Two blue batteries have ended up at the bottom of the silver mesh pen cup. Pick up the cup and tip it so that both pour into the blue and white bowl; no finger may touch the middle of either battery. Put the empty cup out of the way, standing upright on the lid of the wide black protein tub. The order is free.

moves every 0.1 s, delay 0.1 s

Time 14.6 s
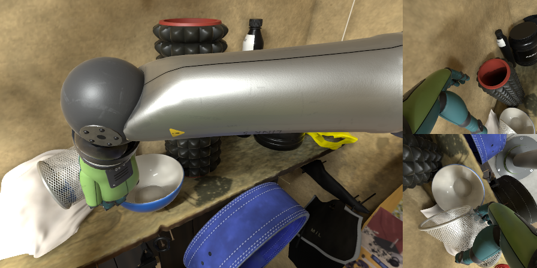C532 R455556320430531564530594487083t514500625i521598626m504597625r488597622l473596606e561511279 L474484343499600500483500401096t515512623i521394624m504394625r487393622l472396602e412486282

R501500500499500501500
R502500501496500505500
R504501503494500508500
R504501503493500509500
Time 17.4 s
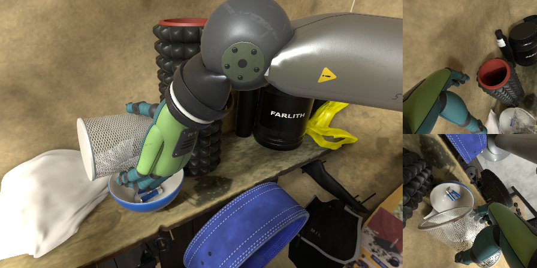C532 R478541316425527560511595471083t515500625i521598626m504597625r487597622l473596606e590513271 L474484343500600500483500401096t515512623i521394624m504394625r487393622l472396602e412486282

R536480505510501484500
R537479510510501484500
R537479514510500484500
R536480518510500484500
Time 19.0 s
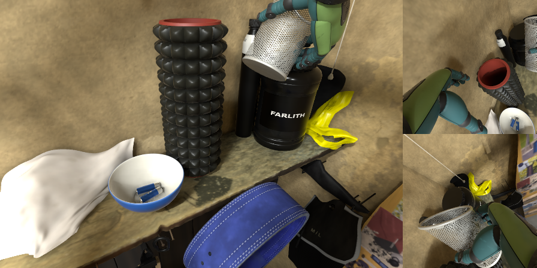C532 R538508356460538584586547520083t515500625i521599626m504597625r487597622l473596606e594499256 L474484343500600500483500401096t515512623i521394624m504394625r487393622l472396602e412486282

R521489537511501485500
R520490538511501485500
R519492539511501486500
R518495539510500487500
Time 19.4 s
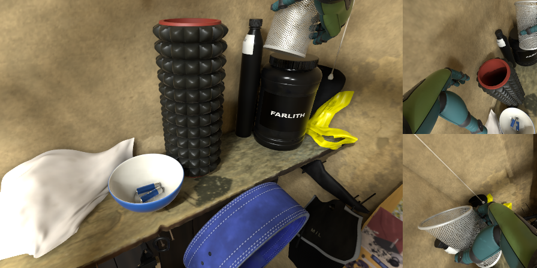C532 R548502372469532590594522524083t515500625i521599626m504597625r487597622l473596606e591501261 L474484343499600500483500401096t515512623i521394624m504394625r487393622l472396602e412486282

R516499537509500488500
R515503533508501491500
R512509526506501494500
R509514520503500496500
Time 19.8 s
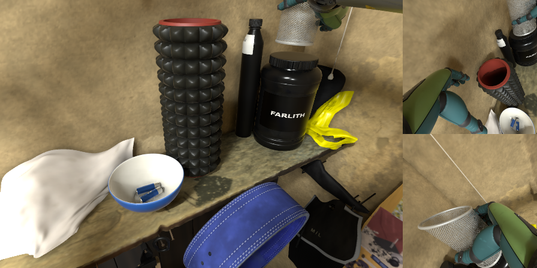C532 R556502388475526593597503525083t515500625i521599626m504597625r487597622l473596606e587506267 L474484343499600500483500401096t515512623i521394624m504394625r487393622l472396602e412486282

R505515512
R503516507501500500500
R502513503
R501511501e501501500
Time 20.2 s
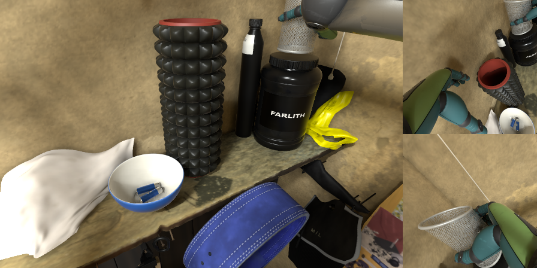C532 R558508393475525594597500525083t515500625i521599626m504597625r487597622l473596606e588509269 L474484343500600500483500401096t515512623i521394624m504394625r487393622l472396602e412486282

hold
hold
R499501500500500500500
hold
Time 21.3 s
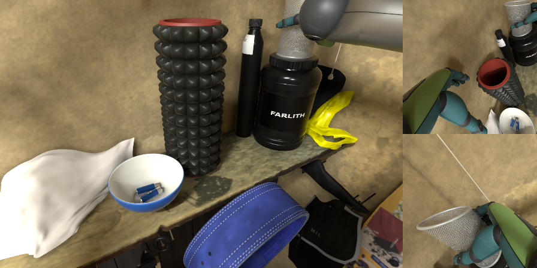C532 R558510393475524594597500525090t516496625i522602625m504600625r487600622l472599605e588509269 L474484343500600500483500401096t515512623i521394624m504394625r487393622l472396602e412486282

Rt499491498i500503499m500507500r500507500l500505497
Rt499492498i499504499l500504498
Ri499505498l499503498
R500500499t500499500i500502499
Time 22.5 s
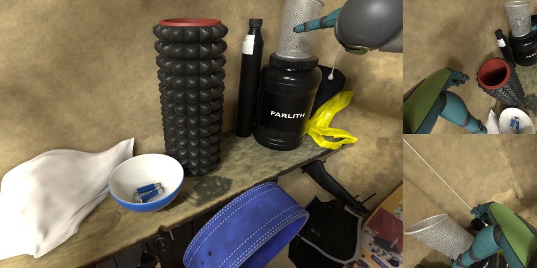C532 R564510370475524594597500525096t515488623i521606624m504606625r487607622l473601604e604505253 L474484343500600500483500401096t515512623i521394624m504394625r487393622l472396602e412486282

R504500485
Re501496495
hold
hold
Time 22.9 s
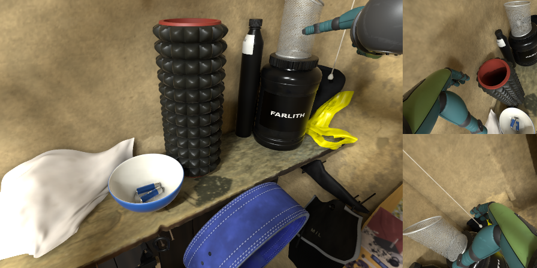C532 R565510366475524594597500525096t515488623i521606624m504606625r487607622l473601604e606504250 L474484343500600500483500401096t515512623i521394624m504394625r487393622l472396602e412486282

hold
hold
hold
hold
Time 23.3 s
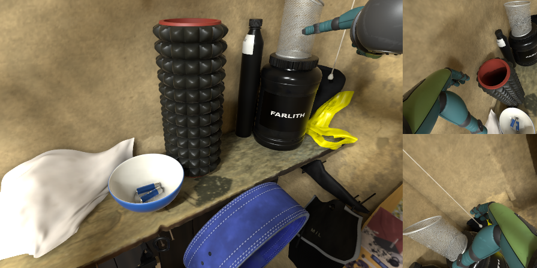C532 R565510366475524594597500525096t515488623i521606624m504606625r487607622l473601604e606504250 L474484343500600500483500401096t515512623i521394624m504394625r487393622l472396602e412486282

hold
hold
hold
hold
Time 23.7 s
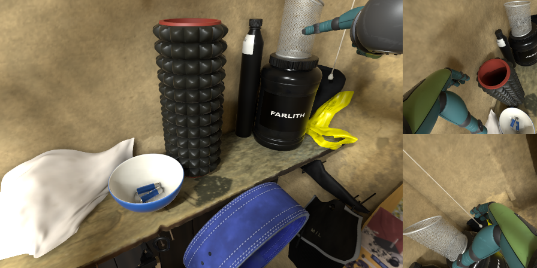C532 R565510366475524594597500525096t515488623i521606624m504606625r487607622l473601604e606504250 L474484343500600500483500401096t515512623i521394624m504394625r487393622l472396602e412486282

done
